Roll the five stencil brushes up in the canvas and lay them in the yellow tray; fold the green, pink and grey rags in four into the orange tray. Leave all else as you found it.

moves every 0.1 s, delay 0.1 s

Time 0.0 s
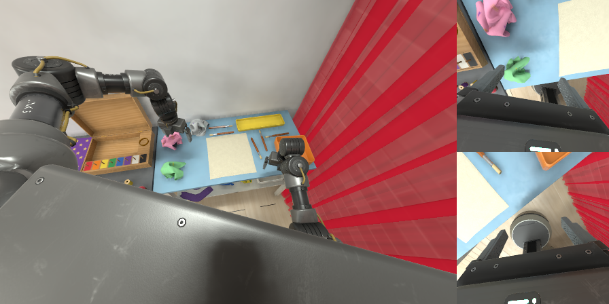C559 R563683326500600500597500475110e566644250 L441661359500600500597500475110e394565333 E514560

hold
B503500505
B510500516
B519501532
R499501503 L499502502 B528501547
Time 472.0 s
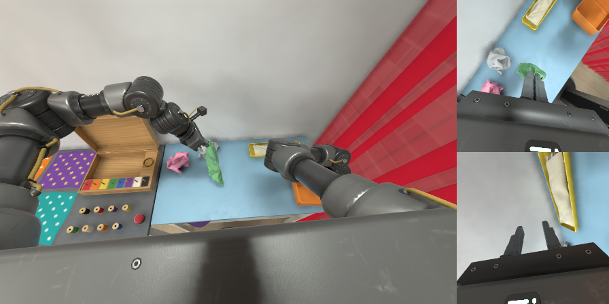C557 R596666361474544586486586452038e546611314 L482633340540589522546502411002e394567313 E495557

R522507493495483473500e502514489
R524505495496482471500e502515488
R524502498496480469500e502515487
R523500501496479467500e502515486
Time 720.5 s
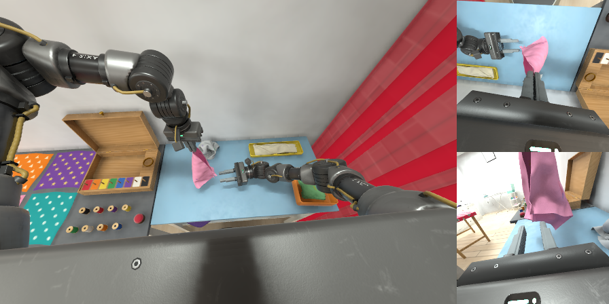C557 R491681325401503483483500599029e589624302 L470626329510599501401510510003e406539318 E495557

R486499499
R486500498
R485500497
R486500497
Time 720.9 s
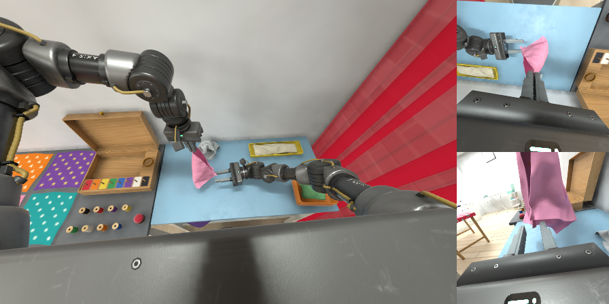C557 R485681324401503483483500599029e585625302 L470626329510599501401510510003e406539318 E495557

R487500498
R489499498
R493499499
R497500499
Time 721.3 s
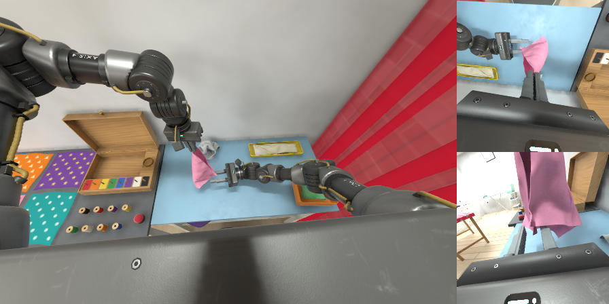C557 R480681324401503483483500599029e582626302 L470626329510599501401510510003e406539318 E495557

hold
hold
R500499500500500500471
hold
R500500500
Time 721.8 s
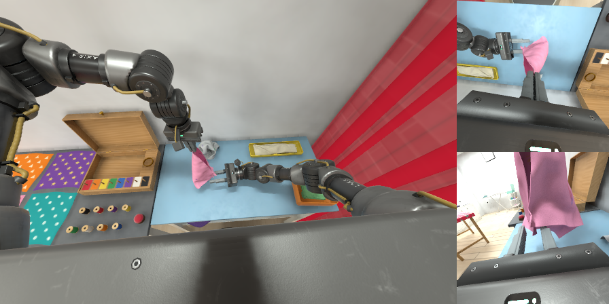C557 R479681324401503483483500599029e581626302 L470626329510599501401510510003e406539318 E495557

hold
hold
hold
hold
hold
